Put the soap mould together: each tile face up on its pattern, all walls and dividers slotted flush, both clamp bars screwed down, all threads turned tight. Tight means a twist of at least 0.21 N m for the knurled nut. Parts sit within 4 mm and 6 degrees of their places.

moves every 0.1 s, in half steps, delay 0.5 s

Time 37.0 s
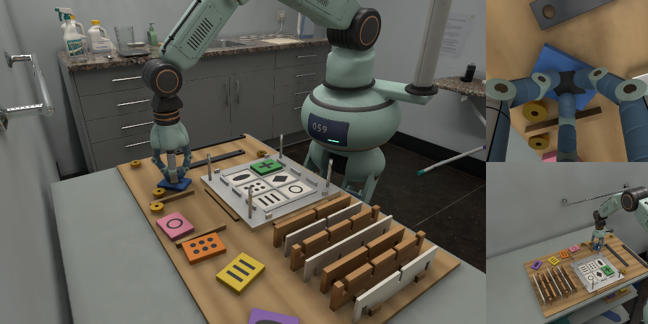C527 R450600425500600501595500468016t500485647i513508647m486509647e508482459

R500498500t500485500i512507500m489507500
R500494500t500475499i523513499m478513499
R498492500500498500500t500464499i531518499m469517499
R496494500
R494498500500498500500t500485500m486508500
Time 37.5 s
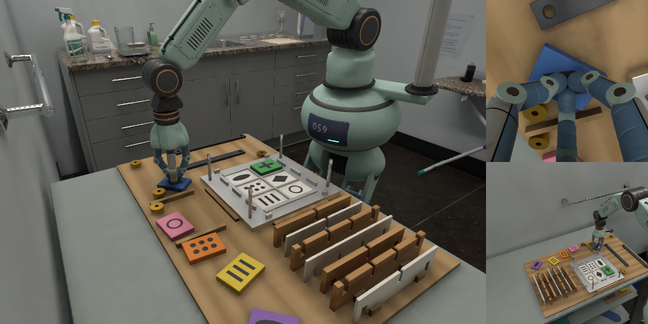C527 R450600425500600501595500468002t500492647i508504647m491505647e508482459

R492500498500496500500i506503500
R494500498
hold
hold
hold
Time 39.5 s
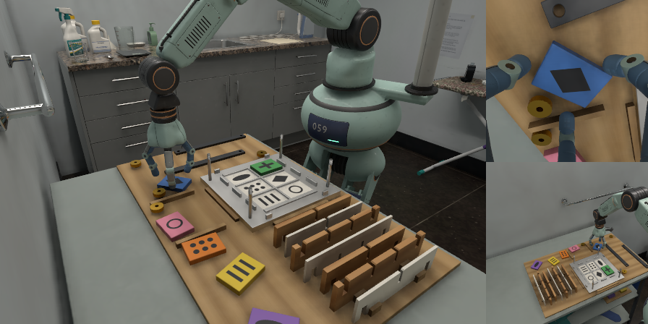C527 R449598424500600501596501471075t500454647i540523647m461523647e508482460

R500504500
hold
hold
Rt500505500i496497500m504498500
hold
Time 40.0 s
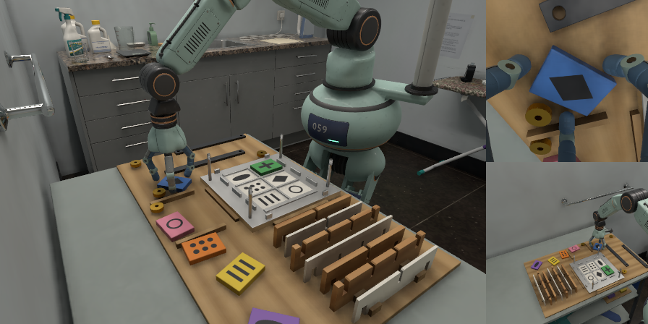C527 R449602424500600501596500471075t500454647i540523647m461523647e507485459

Rt500505500i496498500m504498500
Rt500505500i495498500m504497500
Rt500505500i495498500m504497500
Rt500506500i495497500m505497500
Rt500506500i499499500m501500500
Rt500502499i497498499m503499499
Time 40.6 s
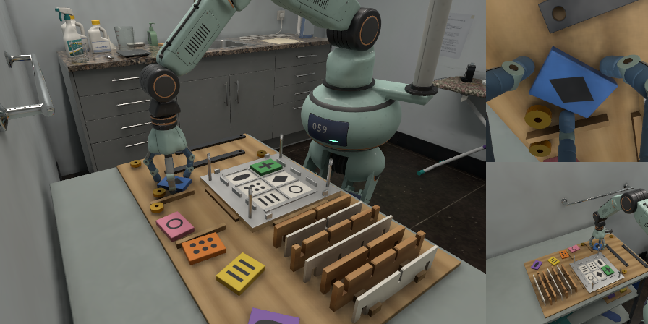C527 R449602424500600501596501471068t500458647i537521647m463521647e507485459

Rt500505498i492496498m507496498
Rt500507498i488494497m512493497
R500498500
R500482500m511495497
R500460500
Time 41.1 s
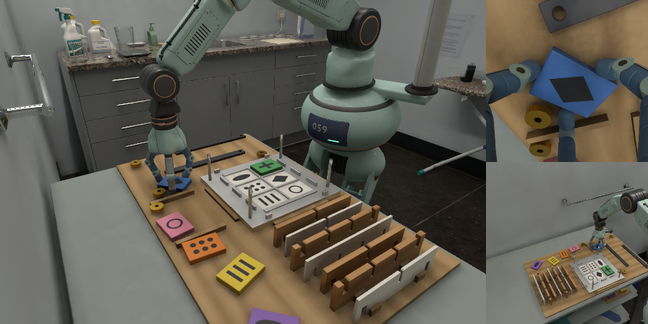C527 R449602424500600501596501471060t500464647i533519647m466519647e507485459

R504440500500498500500
R510426500500496500500
R530420501502492498500
R552420500502484496500
R574436499504476496500
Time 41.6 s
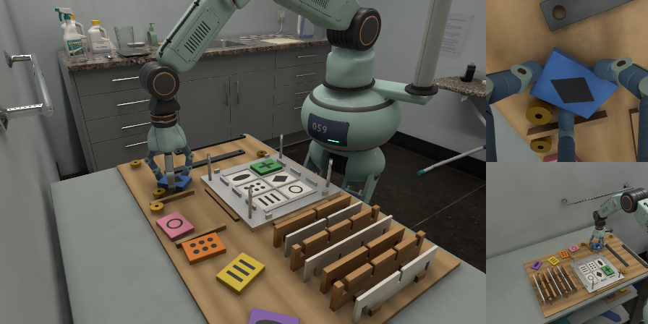C527 R449600424500600500596501471057t500465646i532518647m467518646e507484459

R590454500504472496500
R598476500506468494500i489496497m511496497
R602490501506466494500
R602502499506464494500
R600510499506464496500
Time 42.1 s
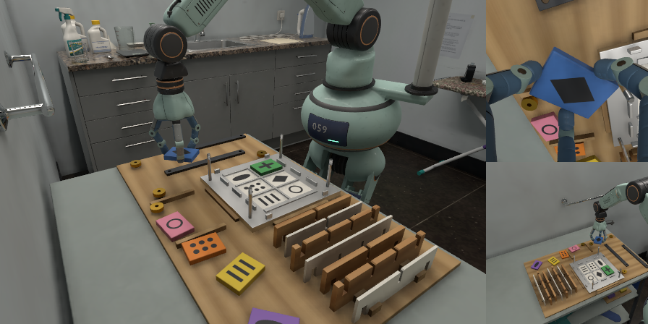C527 R457580424500600501598500480057t500465646i532518647m467518646e515469462

R598518500506464496500
R596524500506464496500
R594532500506464496500
R588536500506466498500
R576540499504470498500i488497497
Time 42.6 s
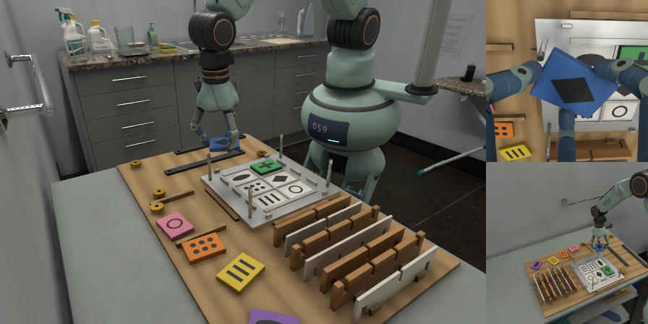C527 R484576424502600507599497511057t500466646i532518647m467518646e529455462

R560540501504476498500
R540538502502484498500
R524534501502490500500
R512520501
R502506500
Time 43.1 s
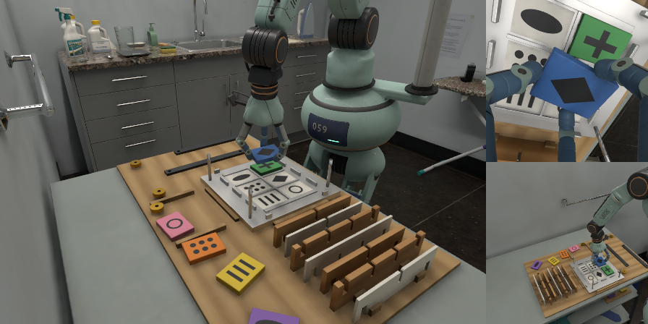C527 R510584424501599513590494543057t500466646i532518647m467518646e539451457

hold
hold
R498512496500498498500
R498524494t500505498m512497497
R498526496500498498500
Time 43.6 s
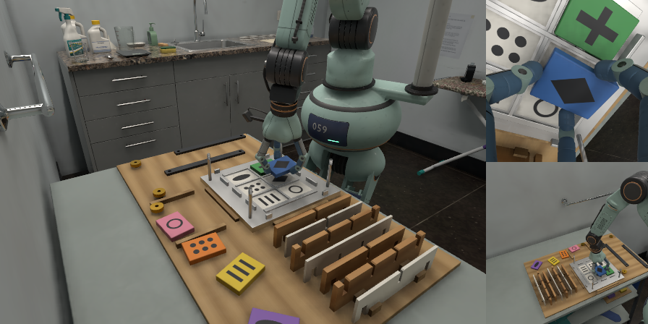C527 R518592424499599516585493552057t500466646i531519647m467519646e541455452

R500520498
R500512500
R500508500
R500504500
hold
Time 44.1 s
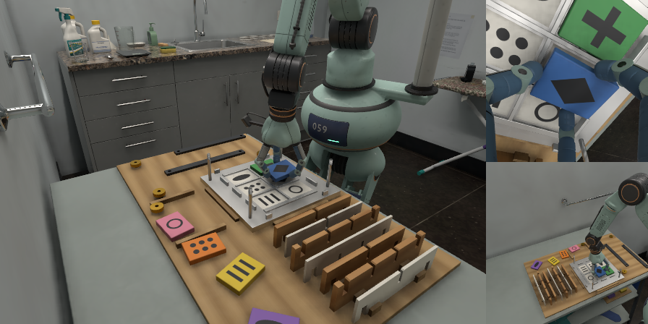C527 R517595424500599516584492553057t500466646i531519647m467519646e540457450

hold
R502500498
hold
Rt500504499m513496497
hold
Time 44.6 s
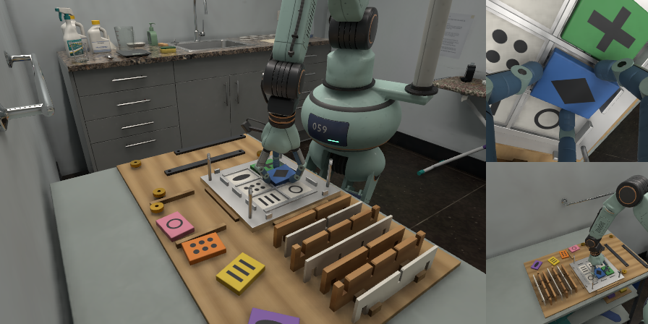C527 R517598423500599515584491553057t500466646i532519647m467519646e539459448

R500500500
hold
Rt500503500i491497498m509497498
Rt500501500i497499500m503499500
Rt500499500i501501500m499501500
Rt500497500i503502500m497502500
Rt500495500i504503500m496503500
Rt500490500i507504500m493504500
Ri505502500m495502500
Rm497501500
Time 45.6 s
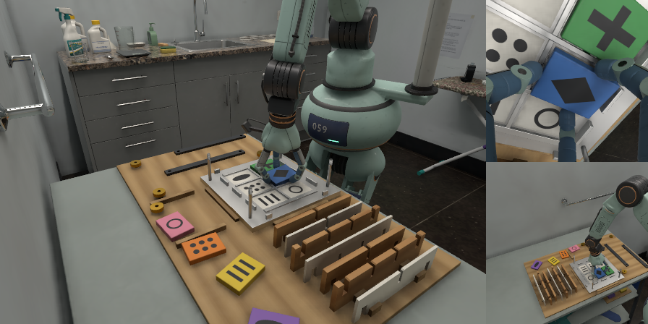C527 R518598423500599515584491553058t500466646i533520647m467520647e539459448

hold
hold
R500498500
R500482500t500499501
R500464500496500502500
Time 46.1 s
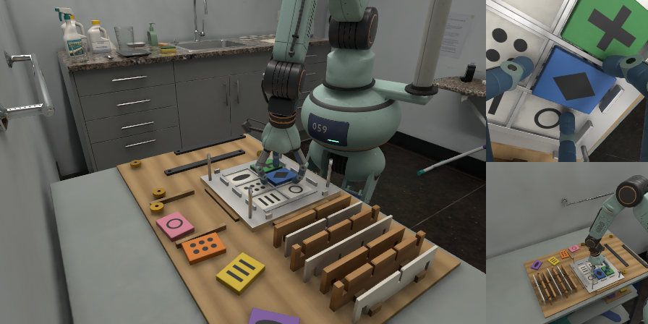C527 R518598423500599515584491553074t500456646i539523647m460523647e539459448

R500448502490502502500t500499500
R500438502488502499500
R500436502486500499500
R502440502486500499500
R502448500490500500500
R500460500492500500500
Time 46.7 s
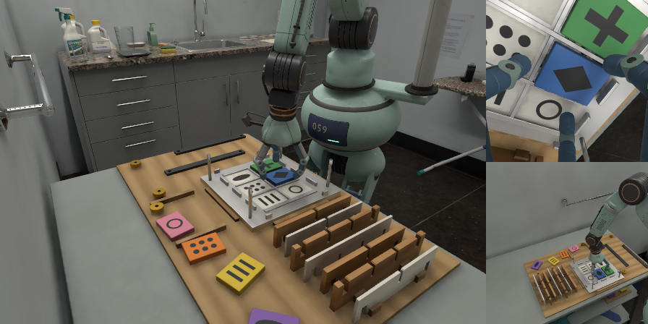C527 R518593423500599513584493554076t500454647i540523647m460523647e540456450

R500478500
hold
hold
hold
B500501500
